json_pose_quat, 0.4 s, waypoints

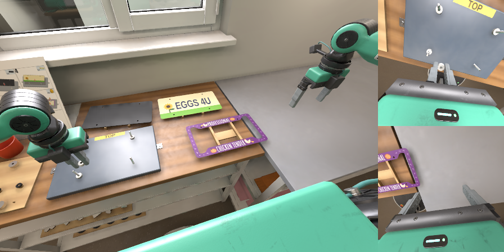R 429 -551 174, 0 0 -100, 0 -100 0, 110. L 438 230 104, 1 1 -100, 12 -99 -1, 17. Base. Head -16 48. Camera 129 -23 523, 64 -18 -75, -28 -96 0
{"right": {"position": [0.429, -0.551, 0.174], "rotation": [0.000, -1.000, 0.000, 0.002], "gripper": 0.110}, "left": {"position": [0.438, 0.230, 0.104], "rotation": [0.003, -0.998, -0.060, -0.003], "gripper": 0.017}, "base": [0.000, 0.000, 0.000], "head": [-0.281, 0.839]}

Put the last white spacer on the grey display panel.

{"right": {"rotation": [0.000, -1.000, 0.000, 0.001]}, "left": {"position": [0.441, 0.096, 0.099], "rotation": [0.000, -1.000, -0.004, -0.002], "gripper": 0.011}, "head": [-0.282, 0.838]}
